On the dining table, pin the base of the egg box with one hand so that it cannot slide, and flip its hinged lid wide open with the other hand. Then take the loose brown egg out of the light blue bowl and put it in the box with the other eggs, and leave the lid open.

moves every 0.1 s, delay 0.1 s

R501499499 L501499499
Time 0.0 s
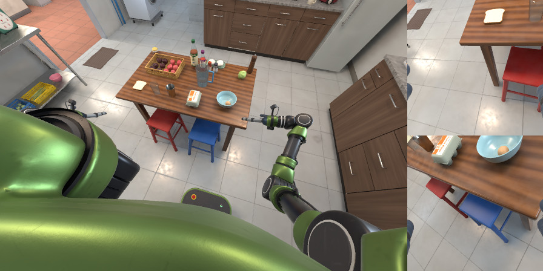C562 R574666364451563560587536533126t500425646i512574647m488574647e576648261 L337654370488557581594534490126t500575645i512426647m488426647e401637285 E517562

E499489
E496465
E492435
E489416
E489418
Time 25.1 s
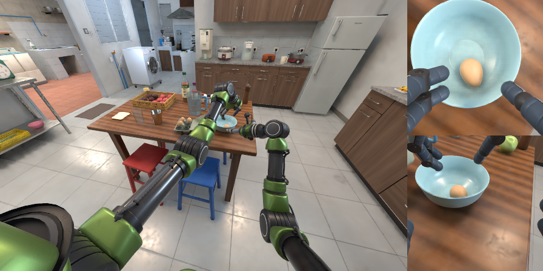C538 R550607404494544590596479517126t500425646i512574647m488574647e563636292 L538607436498591540596491526053t500536645i512465646m488466647e487586334 E513538

L499499499
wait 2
L499505499t500498500i500501500m500502500
L500512501501498501500t500494500i500504500m500504500
L500522503501497501500t500498500i500501500m500502500
L501530504501497501500i500501500m500499500
L501534505501498501500t500502500m500499500
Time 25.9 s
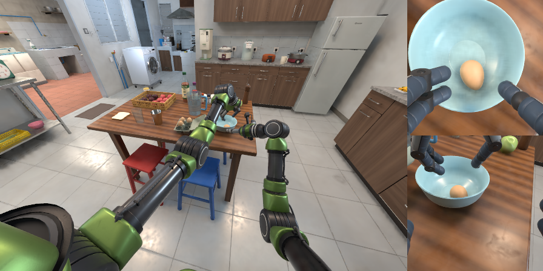C538 R550607404494544590596479517126t500425646i512574647m488574647e563636292 L538611437496591541596491528047t500532645i512467646m488468647e488587334 E513538

L501535505
L501530504
L500526503
L500520502
L499516501
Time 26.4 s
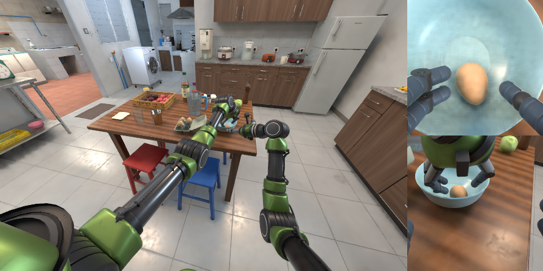C538 R550607404494544590596479517126t500425646i512574647m488574647e562636292 L539625439494591541595492530049t500534645i512467646m488467647e488589333 E513538

L499511500
L499508500
hold
hold
hold
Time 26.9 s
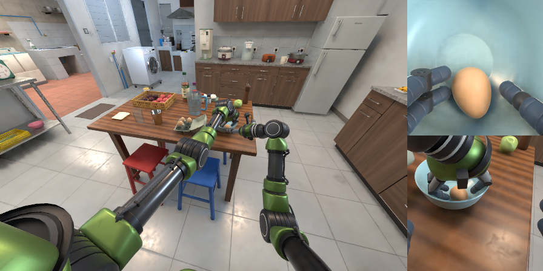C538 R550607404494544590596479517126t500425646i512574647m488574647e563636292 L539630440495591541595492530049t500534645i512467646m488467647e488588334 E513538

hold
Lt500500501
Lm500499500
hold
L499499497
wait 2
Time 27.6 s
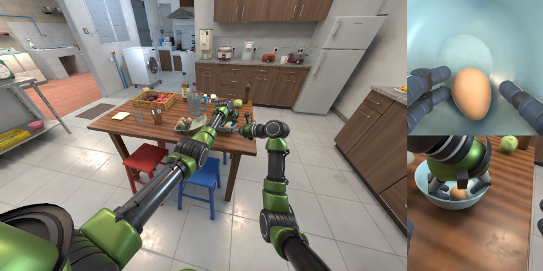C538 R550607404494544590596479517126t500425646i512574647m488574647e563636292 L539630440495591541595492530050t500534646i512467646m488467647e488588334 E513538

Lt500500499
hold
Lt500501499
L500499497t500497500i500504500m500504500
L500500496t500497500i500502500m500502500
L500500495t500493499i500504499m500505499
L500500495t500491498i500507499m500507499
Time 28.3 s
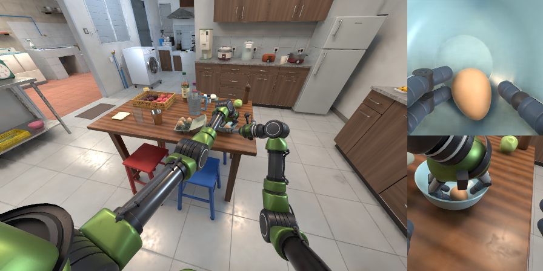C538 R550607404494544590596479517126t500425646i512574647m488574647e563636292 L539630440495591541595492530045t500532645i512469646m488469647e488589334 E513538

Lt500492498m500507499
Lt500494499i500505499m500506499
Lt500498500i500502500m500503499
Lt500496500i500504500m500506499
Lt500494499
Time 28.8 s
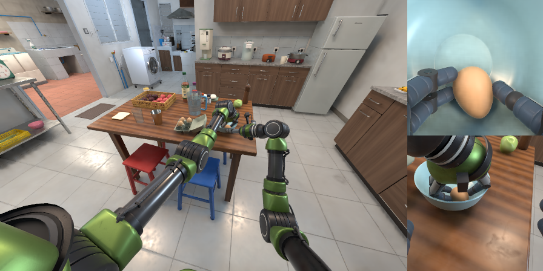C538 R550607404494544590596479517126t500425646i512574647m488574647e563636292 L539631439495591541595492530035t500525644i512474646m488473646e488591333 E513538

Lt500493499i500505499m500507499
Li500505499m500507499
Li500506499m500508499
hold
hold
L499495498
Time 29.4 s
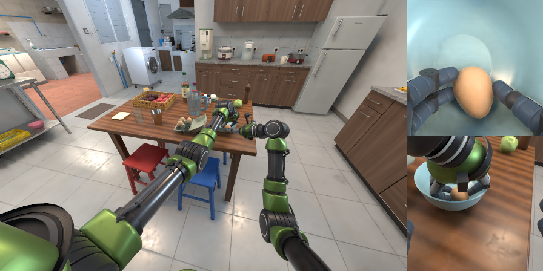C538 R550607404494544590596479517126t500425646i512574647m488574647e563636292 L539630439495591541595492530034t500525645i512475646m488473647e488591333 E513538

L499490496
L499479495
L498469493
L495461493501503501500
L491458494502507503500
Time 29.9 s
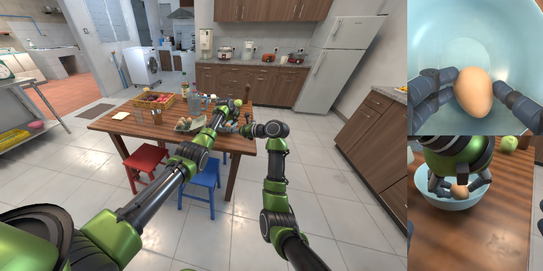C538 R550607404494544590596479517126t500425646i512574647m488574647e562636292 L539625438495591541595492530034t500525645i512475646m488474647e488592333 E513538

L484462499504516507500
L478468504507524511500
L472476508509532516500
L468481510512536518500
L467484511513537521500
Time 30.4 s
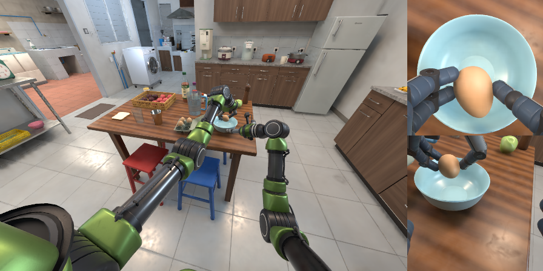C538 R550607404494544590596479517126t500425646i512574647m488574647e562636292 L532611439496587549600503505034t500525645i512475646m488474647e484589335 E513538

L466485511515536522500
L466486510515535524500
L465488508516534526500
L466490507516533528500
L465492505515532529500
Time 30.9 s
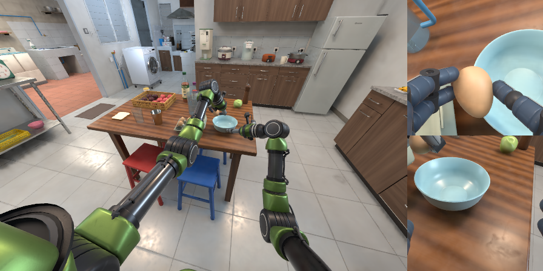C538 R550607404494544590596479517126t500425646i512574647m488574647e563636292 L518604444500573568583538459033t500525645i512475646m488474647e478590338 E513538

L465494503514530531500
L464495502514529532500
L463498500513527533500
L463500499511526535500
L463502496509525536500
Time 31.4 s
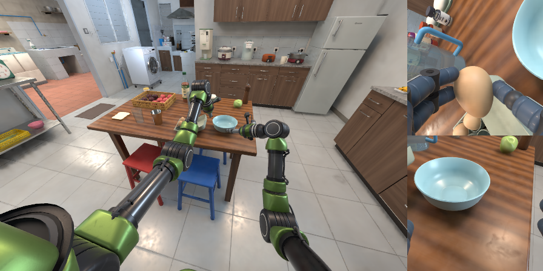C538 R550607404494544590596479517126t500425646i512574647m488574647e563636292 L505602447504559581539574445033t500525645i512475646m488474647e473597337 E513538

L463503495507524537500
L463505493504524538500
L462507492501523538500
L463508490499523538500
L463510489496523537500
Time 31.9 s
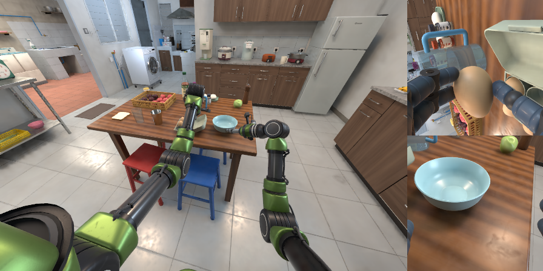C538 R550607404494544590596479517126t500425646i512574647m488574647e563636292 L487604445507552585469582452033t500525645i512475646m488474647e470605335 E513538

L464510488494524537500
L464511487492524536500
L464512486490525535500
L464513486488526534500
L465513486486527533500
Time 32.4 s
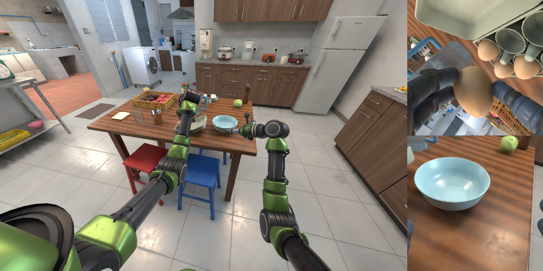C538 R550607404494544590596479517126t500425646i512574647m488574647e563636292 L472609440506563577418547467033t500525645i512475646m488474647e467613332 E513538

L466513486485527531500
L471512487486523526500
L477509490489519520500
L486505493493512513500
hold
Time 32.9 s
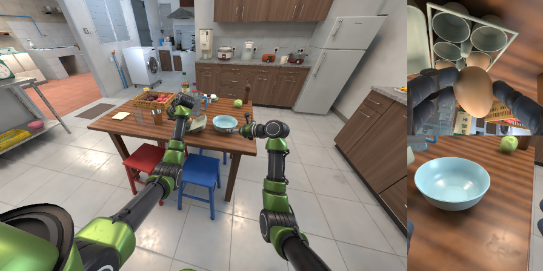C538 R550607404494544590596479517126t500425646i512574647m488574647e563636292 L459614435502578563400507494033t500525645i512475646m488474647e462618330 E513538

hold
hold
hold
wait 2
L501498500
L502498500
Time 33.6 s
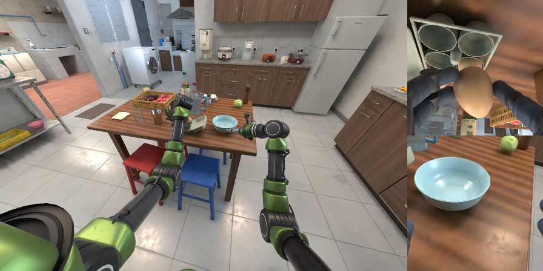C538 R550607404494544590596479517126t500425646i512574647m488574647e563636292 L456615434500581559400499502033t500525645i512475646m488474647e462619330 E513538

hold
hold
hold
L500503499
L500508499
L500515500
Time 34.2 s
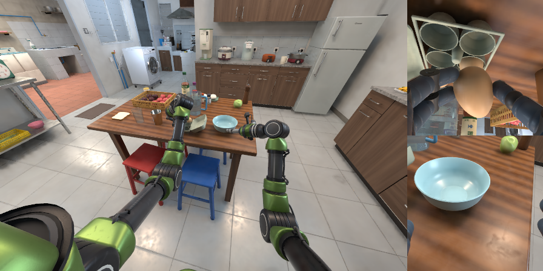C538 R550607404494544590596479517126t500425646i512574647m488574647e563636292 L457615434500581559400499502033t500525645i512475646m488474647e462619330 E513538

L500519500
L500519500
L500517499
L500513499
L500511499
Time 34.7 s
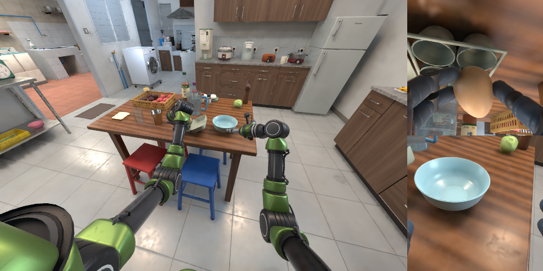C538 R550607404494544590596479517126t500425646i512574647m488574647e563636292 L457623435500581559400499502033t500525645i512475646m488474647e461622328 E513538

L500508499
L500506499
hold
hold
Li500503499m500506498
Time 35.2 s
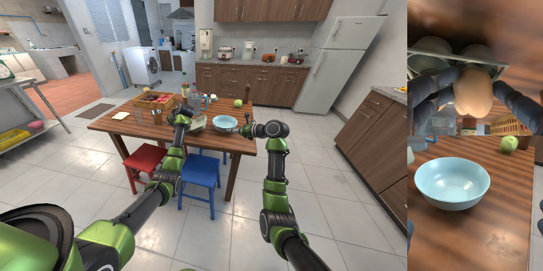C538 R550607404494544590596479517126t500425646i512574647m488574647e563636292 L457627435500580559400499502033t500525645i512476646m488474647e461624327 E513538

Lt500495499i500502500m500505499
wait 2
L501500499t500497499i500501499m500503499
Lt500499500i500500499m500501500
Lt500501500i500498500m500499500
Lt500503500i500497501m500497500
Lt500504500i500495501m500496500
